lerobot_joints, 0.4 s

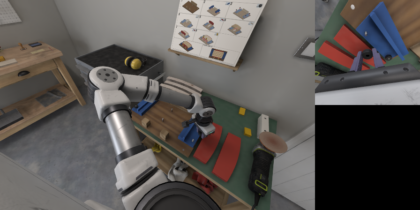R joints -57 108 105 126 88 56 -23, 659 -50 100, 15 -15 -98, 70 71 0, 29. Torso joints 668. Base. Head 22 45. Camera 245 31 662, 66 27 -71, 37 -93 0
{"j1.pos": -57.4, "j2.pos": 108.1, "j3.pos": 104.8, "j4.pos": 126.4, "j5.pos": 88.4, "j6.pos": 56.3, "j7.pos": -23.3, "grip.pos": 26, "t1.pos": 668.0, "forward.pos": 0.0, "left.pos": 0.0, "turn_left.pos": 0.0, "pan.pos": 22.0, "tilt.pos": 44.9}

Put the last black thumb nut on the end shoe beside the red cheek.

{"j1.pos": -62.1, "j2.pos": 107.2, "j3.pos": 108.2, "j4.pos": 129.8, "j5.pos": 92.5, "j6.pos": 54.2, "j7.pos": -21.8, "grip.pos": 0, "t1.pos": 668.1, "forward.pos": 0.0, "left.pos": 0.0, "turn_left.pos": 0.0, "pan.pos": 21.9, "tilt.pos": 44.9}
